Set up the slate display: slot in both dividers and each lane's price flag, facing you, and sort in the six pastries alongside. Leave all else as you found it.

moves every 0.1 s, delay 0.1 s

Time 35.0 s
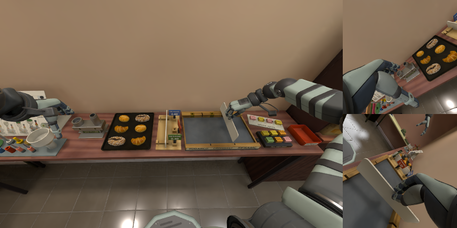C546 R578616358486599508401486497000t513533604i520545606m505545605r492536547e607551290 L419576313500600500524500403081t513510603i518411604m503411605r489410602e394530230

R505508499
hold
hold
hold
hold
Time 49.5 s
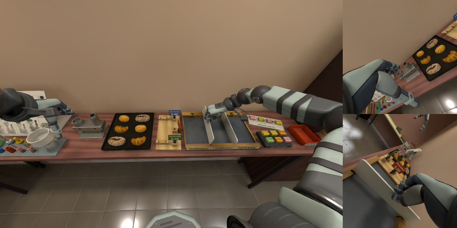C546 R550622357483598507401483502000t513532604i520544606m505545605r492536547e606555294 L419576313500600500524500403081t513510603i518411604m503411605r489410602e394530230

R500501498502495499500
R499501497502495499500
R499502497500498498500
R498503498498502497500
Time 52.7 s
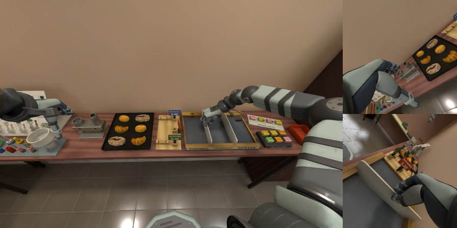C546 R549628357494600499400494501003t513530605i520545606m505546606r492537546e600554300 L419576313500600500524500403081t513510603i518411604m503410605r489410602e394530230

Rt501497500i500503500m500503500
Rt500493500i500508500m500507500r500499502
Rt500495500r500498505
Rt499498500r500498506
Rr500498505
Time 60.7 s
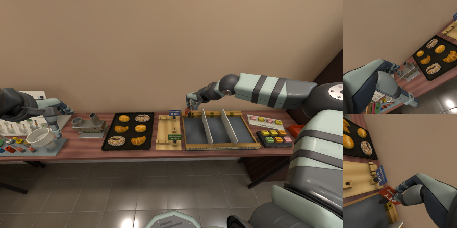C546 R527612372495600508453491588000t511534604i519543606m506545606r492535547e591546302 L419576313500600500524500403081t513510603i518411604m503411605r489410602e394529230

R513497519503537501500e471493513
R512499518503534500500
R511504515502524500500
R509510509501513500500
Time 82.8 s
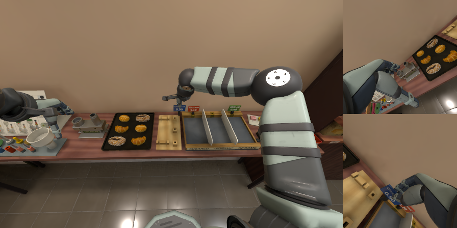C546 R516611376501600499499501600000t513533604i520543605m505543605r492536547e565541310 L419576313500600500524500403081t513510603i518411604m503411605r489410602e395529230

R562485508
R563490509500499499500
R561497509500498499500
R557507509
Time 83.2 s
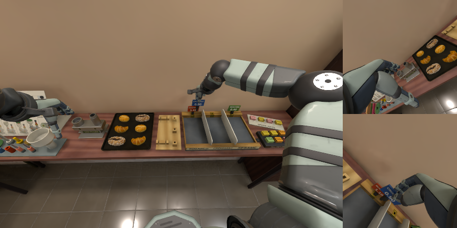C546 R541606379501600500497500600000t513533604i520543605m505543605r492536546e583541304 L419576313500600500524500403081t513510603i518411604m503411605r489410602e394530230

R550514508
R535517506
R518516504501499500500
R507510502
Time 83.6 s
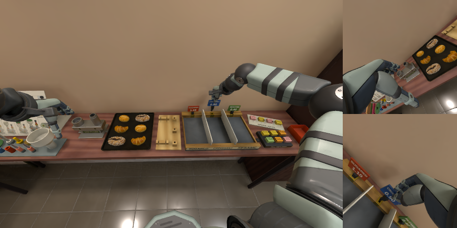C546 R562611384500600500496500600000t513533604i520543605m505543605r492536546e594546300 L419576313500600500524500403081t513510603i518411604m503411605r489410602e394530230

hold
hold
hold
hold
R499499499
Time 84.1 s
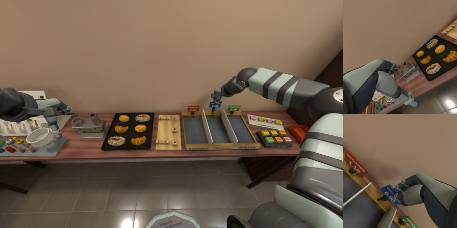C546 R564614384501600501495499600000t513533604i520543605m505543605r492536546e595547300 L419576313500600500524500403081t513510603i518411604m503411605r489410602e394529230

R498499499
Re499503503
hold
hold
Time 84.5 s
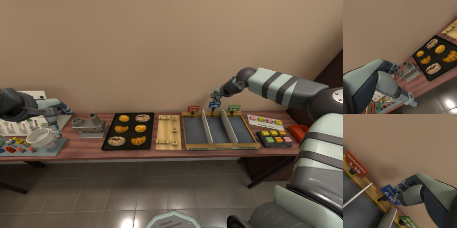C546 R563614384501600501495499600000t513533604i520543605m505543605r492536546e595548300 L419576313500600500524500403081t513510603i518411604m503411605r489410602e394530230

hold
R501502498
R501504499
R501506499
R501507499
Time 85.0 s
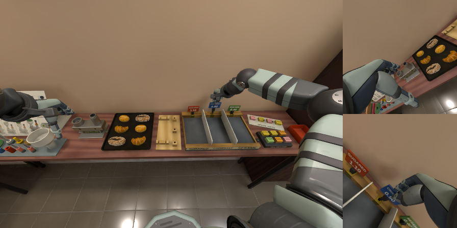C546 R564615384500600501495499600000t513533604i520543605m505543605r492536546e596549300 L419576313500600500524500403081t513510603i518411604m503411605r489410602e394530230

R500507499
R500506499
hold
hold
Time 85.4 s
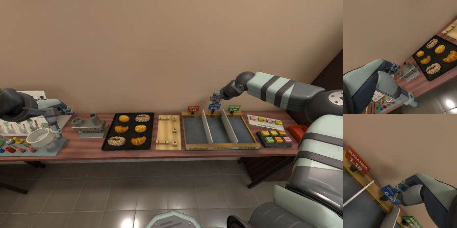C546 R564618384501600501495499600000t513533604i520543605m505543605r492536546e596550301 L419576313500600500524500403081t513510603i518411604m503410605r489410602e394530230

hold
R499502499
R500505498
R500506498
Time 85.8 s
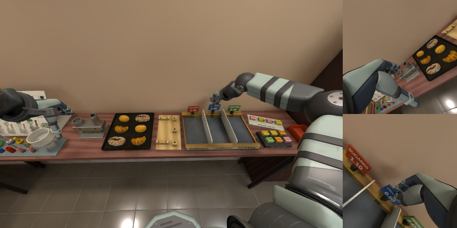C546 R564619384501600501495499600000t513533604i520543605m505543605r492536546e596550301 L419576313500600500524500403081t513510603i518411604m503411605r489410602e394530230

R500506499
hold
Rt503523489i497489495m499489494
Rt501508497i499496498m500496498
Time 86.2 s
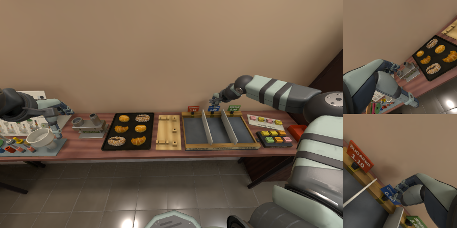C546 R564622384501600501495499600000t513533604i520543605m505543605r492536546e596551301 L419576313500600500524500403081t513510603i518411604m503411605r489410602e394530230

Rt500499500i499500500m501500500
Ri500501500m501501500
Ri500501500m500501500
Rt500500499i500501500m500501500
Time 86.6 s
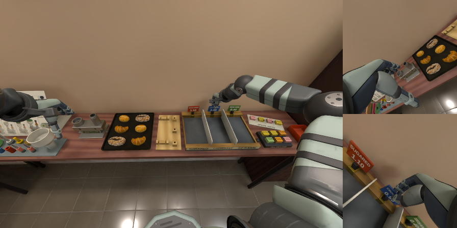C546 R564621384501600501495499600002t513530605i521545605m505545606r492536546e596551301 L419576313500600500524500403081t513510603i518411604m503411605r489410602e394530230

Rt500498500i500503500m500503500
Rt500494500i500508500m500509500r500499503
Rt500494500m500508500r500498505
Rt500497500i499505500m500505500r500498506
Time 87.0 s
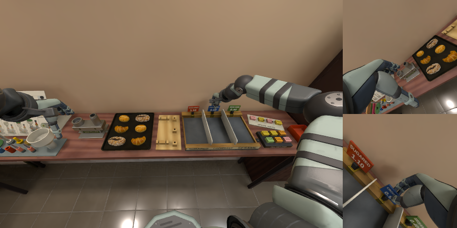C546 R564621384501600501495499600010t513527604i521550605m505550605r492535548e596551301 L419576313500600500524500403081t513510603i518411604m503411605r489410602e394530230

Rr500499505
Rr500500504
hold
hold
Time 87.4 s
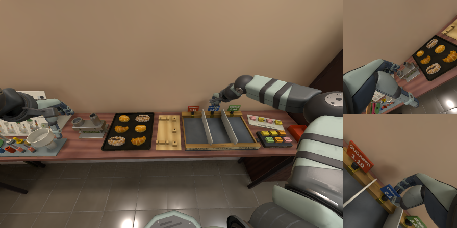C546 R564621384501600501495499600015t513525604i520553605m505553606r492534554e596551301 L419576313500600500524500403081t513510603i518411604m503411605r489410602e394530230

R500490499r500500501
R498481498t500498500i500502500m500502500
R490476494t500495500i500506500m500505500
R479478489500499500500t500492500i500509500m500508500
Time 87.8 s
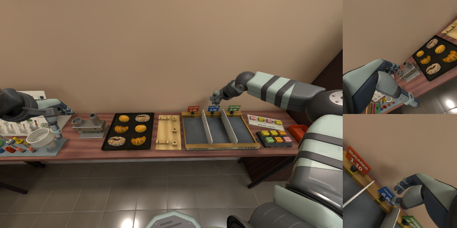C546 R563616384500600501495499600017t513524604i520554605m505554605r492534555e596550301 L419576313500600500524500403081t513510603i518411604m503411605r489410602e394530230

R464488482500498500500t500490500i500511500m500510500
R452500476500497500500t500489500i500511500m500511500
R447506474500497500500t500489500i500510500m500511500e482495509
R447507474500497500500t500492500i500507500e478496511
